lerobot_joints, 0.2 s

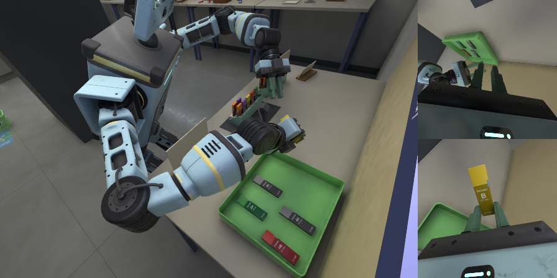R joints 109 66 -75 106 -94 40 -67, 622 -264 132, 64 52 -57, 65 4 76, 28. L joints 133 17 -98 82 120 -41 -11, 580 -98 176, 14 -74 -66, 93 32 -17, 18. Torso joints 367. Base. Camera 459 -692 582, -18 67 -72, 98 11 -13
{"right_j1.pos": 108.6, "right_j2.pos": 65.6, "right_j3.pos": -75.2, "right_j4.pos": 105.7, "right_j5.pos": -93.7, "right_j6.pos": 40.4, "right_j7.pos": -67.5, "right_grip.pos": 26, "left_j1.pos": 132.9, "left_j2.pos": 16.9, "left_j3.pos": -97.7, "left_j4.pos": 82.2, "left_j5.pos": 120.3, "left_j6.pos": -41.2, "left_j7.pos": -10.6, "left_grip.pos": 16, "t1.pos": 367.0, "forward.pos": 0.0, "left.pos": 0.0, "turn_left.pos": 0.0}

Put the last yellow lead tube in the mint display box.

{"right_j1.pos": 105.3, "right_j2.pos": 62.8, "right_j3.pos": -74.3, "right_j4.pos": 109.5, "right_j5.pos": -115.2, "right_j6.pos": 31.5, "right_j7.pos": -41.5, "right_grip.pos": 20, "left_j1.pos": 132.0, "left_j2.pos": 16.0, "left_j3.pos": -98.5, "left_j4.pos": 81.0, "left_j5.pos": 118.3, "left_j6.pos": -30.9, "left_j7.pos": -0.4, "left_grip.pos": 16, "t1.pos": 365.7, "forward.pos": 0.0, "left.pos": 0.0, "turn_left.pos": 0.0}
